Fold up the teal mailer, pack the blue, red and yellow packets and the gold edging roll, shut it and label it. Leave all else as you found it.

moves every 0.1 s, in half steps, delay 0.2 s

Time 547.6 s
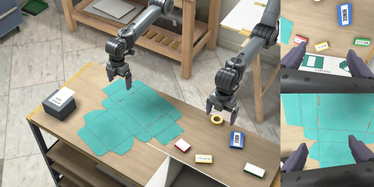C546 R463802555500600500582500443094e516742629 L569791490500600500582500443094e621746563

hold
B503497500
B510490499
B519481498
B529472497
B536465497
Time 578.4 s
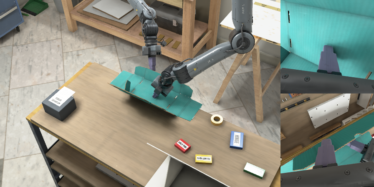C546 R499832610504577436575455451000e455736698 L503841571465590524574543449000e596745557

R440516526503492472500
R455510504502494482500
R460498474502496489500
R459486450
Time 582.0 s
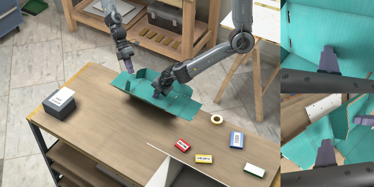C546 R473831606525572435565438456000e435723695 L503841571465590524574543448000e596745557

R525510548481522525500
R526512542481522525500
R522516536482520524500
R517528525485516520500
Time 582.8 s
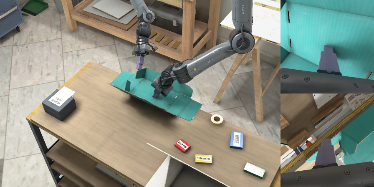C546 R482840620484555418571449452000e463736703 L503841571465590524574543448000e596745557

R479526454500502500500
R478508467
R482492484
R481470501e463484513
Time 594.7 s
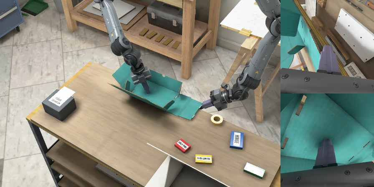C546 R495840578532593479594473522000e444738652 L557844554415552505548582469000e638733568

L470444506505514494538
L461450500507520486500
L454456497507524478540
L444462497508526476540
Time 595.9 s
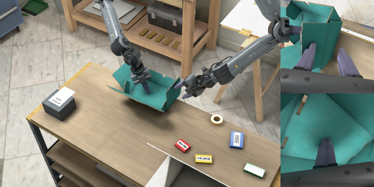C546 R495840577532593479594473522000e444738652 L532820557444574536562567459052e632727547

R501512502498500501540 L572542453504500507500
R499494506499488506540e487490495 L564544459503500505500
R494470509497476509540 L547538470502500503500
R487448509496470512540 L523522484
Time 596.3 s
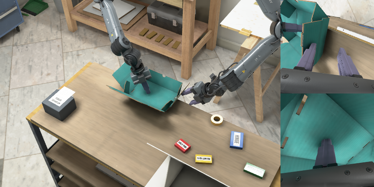C546 R495840577531593479594473522000e444738652 L543826549441571539560570461044e634725546

R483440511496466512540
R480440513496464512540 L499502498500500500500
R476444519497464514540
R470454523497464514540 L501500502
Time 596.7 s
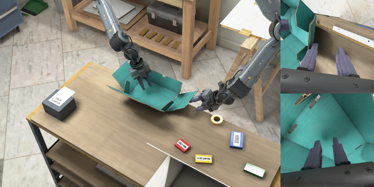C546 R492830579528595483589482542035e437733651 L549831545440570539558572462044e632726546

R465464526497464514530
R459478533499464513500
R456492535498466511500
R454502536498468511500
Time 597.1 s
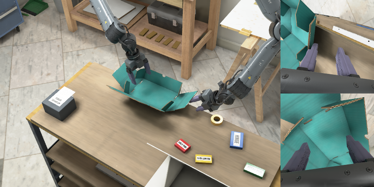C546 R486820584521597487575492566092e430727651 L550831545440570539558572462044e633725546

R459506533498472511500
R475504517497482507500e486484507
hold
R500500500
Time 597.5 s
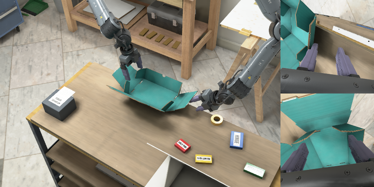C546 R476819592516598490557499582093e425722655 L549831545440570539558572462044e633725546

hold
hold
hold
L497502499
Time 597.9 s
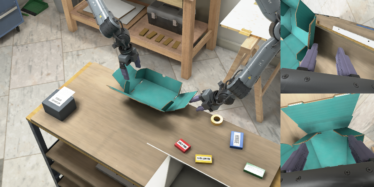C546 R476819593515598490555500584093e424721655 L550831545440570539558572462044e633725546

R501502497
hold
hold
hold
R499508498498502501500
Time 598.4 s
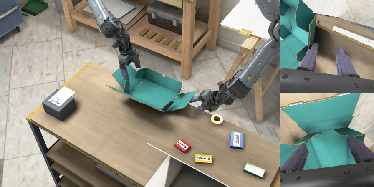C546 R476819592515598490555500583093e424721655 L549831545440570539558572462044e632726546

R497518495495504503500
R498524497495504503500
R499522498
R499512498
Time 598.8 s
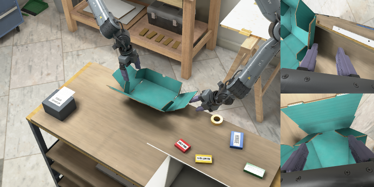C546 R475821592514598488556502583093e424722656 L549831545440570539558572462044e632726546

R502508499500500500487
R506508498
R509510499502500499475
R512512499
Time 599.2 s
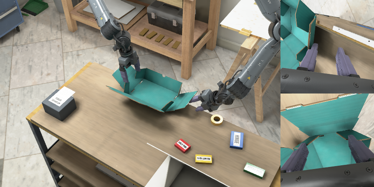C546 R475823591512598487557504582093e425723656 L549831545440570539558572462044e632726546

R515514497501498497465
R517514496
R513512494501500497478
R509512496
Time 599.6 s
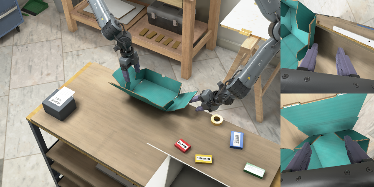C546 R476824591512598487557504582070e426723656 L549831545440570539558572462044e632726546

R509512496500500500491
R512514497
R512514497502500499493
R511516498
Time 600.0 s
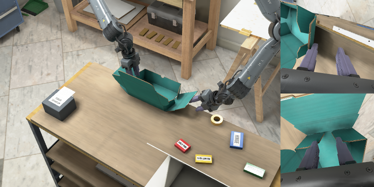C546 R478826590512598487557504582037e427725654 L549831545440570539558572462044e632726546

R509516499502498499494
R507518500
R506516501500500500495
R506520501
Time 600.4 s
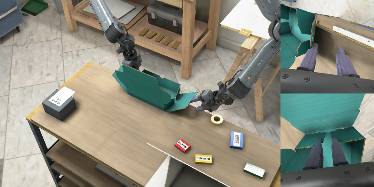C546 R479827589513598487557503582022e428726653 L549831545440570539558572462044e632726546

R506518501
hold
R502516503
hold
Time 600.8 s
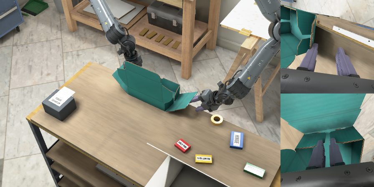C546 R480828589512598487557504582015e429726653 L549831545440570539558572462044e632726546

hold
L486486507499502498508
L469472514
L460466520498502497500
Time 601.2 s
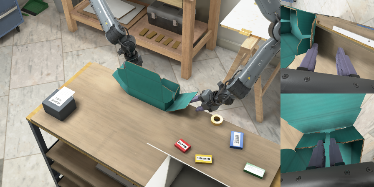C546 R480828589513598487557504582015e429727653 L549831545440570539558572462044e632726546

L458466524497502495500
L456470528497500495500e497498495
L453474530496500493500
L457480529496500493500
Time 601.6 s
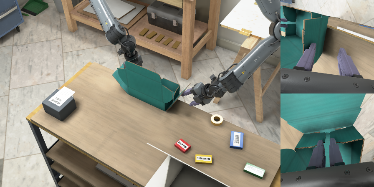C546 R480828589513598487557504582015e429727653 L540824550443572539560569459052e633725545

L459488528497500495500
L463496528497500495500
L465504526496500493500
L471512522496500493500
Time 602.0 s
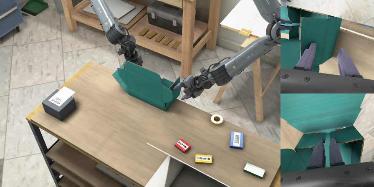C546 R481828589513598487557504582015e429726653 L530820556446576536563565457051e630727545

L473516521497502495497
L476520519497502495500
L481522515494500492500
L490520510488500482500
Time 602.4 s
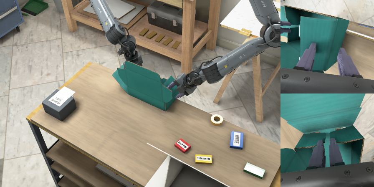C546 R481828589513598487557504582015e429726653 L524823560450580534566560455051e625731547

L495514506482500474500
L498512504480500470500
L499514503479500469494
L501516502478500467500
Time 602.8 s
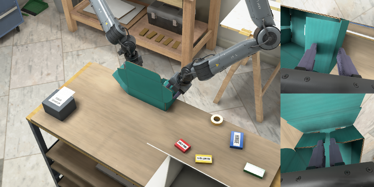C546 R481828589513598486557504582015e429727653 L522826562462589525574545450048e619735548

L503520501478500467496
L504526499480500467500
L504530499481500469500
L504532499484500477500
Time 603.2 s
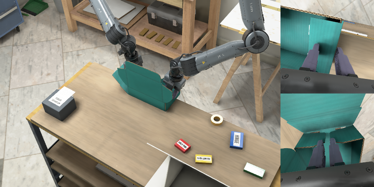C546 R481828589513598486557504582015e429727653 L522829562485598510581518444038e608739549

L504534499490500485500
L508536497493500490500
L508534497493500490492
L516520492493500490500
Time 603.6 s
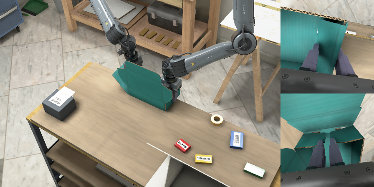C546 R481828589513598486557504582015e429727653 L522836561500600500583500444039e597743551

L519506489494500492500e498498494
L518500490
L516498492498500497492
L513498494
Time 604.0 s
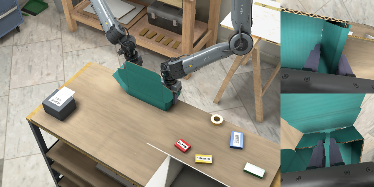C546 R480828589513598486557504582015e429727653 L524839561504600497583495444032e594743552

L509498496498500497492
L508498497
L506500498498500497492
hold
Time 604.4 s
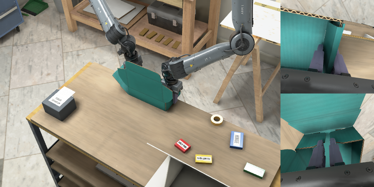C546 R480828589513598487557504582015e429727653 L525839560505600496583494444020e595743551

L503500501499500498494
hold
L503502501499500498494
L503506501498500497504
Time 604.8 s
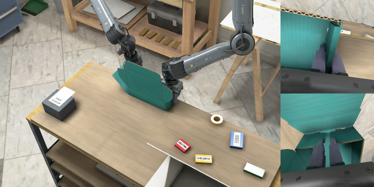C546 R480828589513598487557504582015e429727653 L525838559505600496583494444014e596743551

L503514501
L503520501
L503522501
L503526501
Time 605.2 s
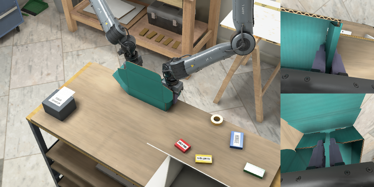C546 R481828589513598487557504582015e429727653 L525839559504600497583495444014e596743551

hold
L503520501498500494504
L503512501
L503506501498500497511
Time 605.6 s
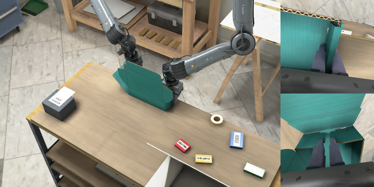C546 R481828589513598486557504582015e429726653 L525840559504600497583495444015e596742551

hold
hold
hold
L499492503
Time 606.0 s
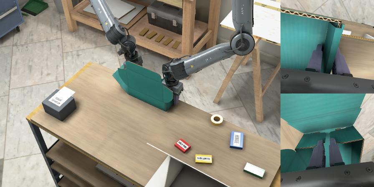C546 R481828589513598486557504582014e429727653 L525841559505600496583494444026e595743551

L499474503501500502500
L498454504502500503500
L497436502505500504500e516498502
L497430502506500505500e513498501
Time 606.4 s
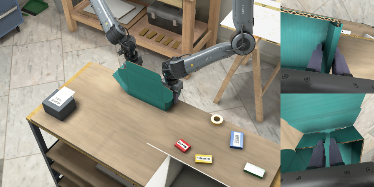C546 R481828589513598486557504582014e429727653 L525837560504600496583494444026e596743552

L500442500503500505500
L501464502
L500484500
hold
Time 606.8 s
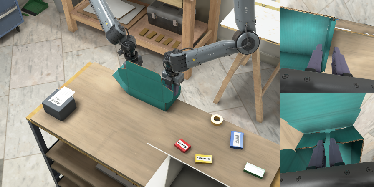C546 R481828589513598486557504582014e429727653 L525823560500600499583499444026e599743552

hold
L501502502500500500494
hold
hold
hold
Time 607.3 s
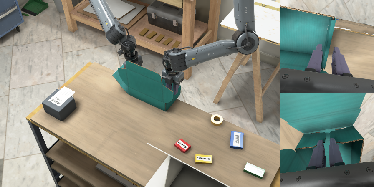C546 R481828589513598486557504582014e429727653 L525822560500600499583499444026e599743552

hold
L500500500500500500494
hold
L501500502500500500495
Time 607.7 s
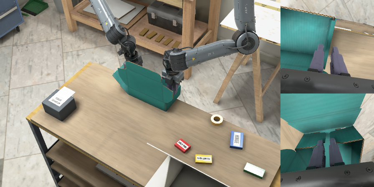C546 R481828589513598486557504582014e429727653 L525822560500600499583499444020e599743552

hold
L501500502500500500497
hold
hold
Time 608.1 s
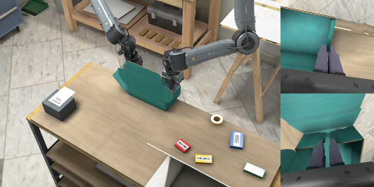C546 R481828589513598486557504582014e429727653 L525822560500600499583499444007e599743552

L500506500
L501516502
L501524502
L501526502
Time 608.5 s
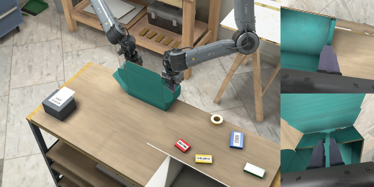C546 R481828589513598486557504582014e429727653 L524823560500600499583499444000e599743552

L500520500
L502520499
hold
L502518499500500500500
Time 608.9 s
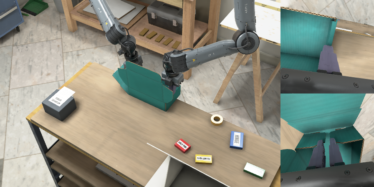C546 R481828589513598486557504582014e429726653 L524825560500600499582500443000e599743552

hold
hold
R497496507504510492500 L502502499
R496478508507522486529 L500486500
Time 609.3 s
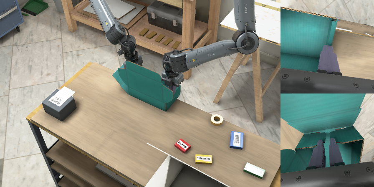C546 R481828589513598486557504582014e429726653 L524825560500600500583500444000e599743552

R492464510508528483500 L487478506503500505500
R488458508506530481500 L476480511507500510500
R479464512506530481500 L462494516509500513500
R474470518506528481500 L457508519511500517500
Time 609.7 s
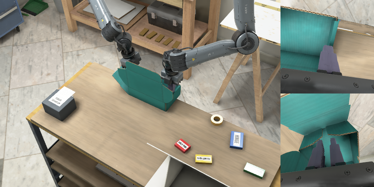C546 R479823590521597488570494572017e427725656 L523822561498600501583502444000e599743553

R468474524505528479500 L464528518513498520500
R464478525505530479500 L476548511515498522500
R465478526506530481500 L486564507513500523500
R464478525506530481500 L488568503511500519500
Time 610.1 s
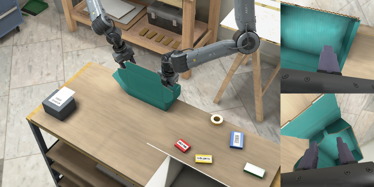C546 R473816594532594486582480554043e423720665 L515826565485598511582518445000e600743553

R464480525506530481500 L496558501
R464480525506528481500 L498544501503500505500
R464482525505528479500 L500532500e492502498
R464488525505530479500e489470534 L502524499
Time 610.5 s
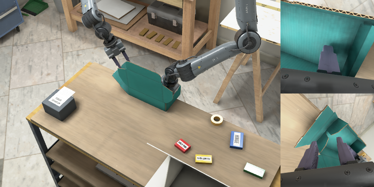C546 R465811600542589482588465533043e420714675 L513839566475595517579530447000e602743555

R462496526506530481500 L500522500
R461502524506528481500
R464512525506528481500
R464518525506530481500
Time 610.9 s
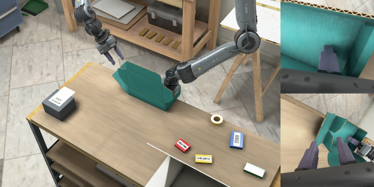C546 R457809605550583476587451511043e418708682 L513841565474595518579531447000e601743554

R464522525506530481500 L500520500497498499500
R466526525506530481500
R472528519506530481500
R480530513505528482500
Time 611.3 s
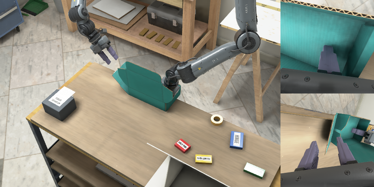C546 R449813611556577468578439490043e419708687 L513841565474595517579531447000e601743554

R495536503507522486500
R512544492509516489500
R524546481508514490500
R531546479509512492500
